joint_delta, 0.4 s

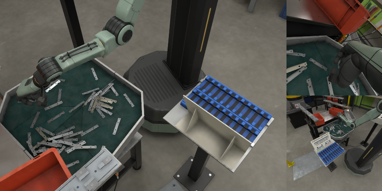R joints -20 33 71 -31 -82 56, 746 145 50, 0 0 -100, 80 -60 0, 6, tips 22 38 129, 24 74 131, 8 52 90, -13 49 79. Torso joints 452. Base. Camera 620 923 1010, -26 -52 -81, -89 45 -1

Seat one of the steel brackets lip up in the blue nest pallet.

R486531412480545543500t500500500i500500500m500500500r500500500 B500500500
